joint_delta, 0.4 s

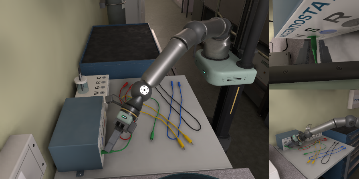R joints -48 72 -8 44 54 9 18, 662 658 56, 55 66 -51, 0 -61 -79, 20. Torso joints 535. Camera 589 1093 587, -4 -82 -57, -100 7 -3

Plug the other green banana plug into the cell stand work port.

R564407644644467444372500
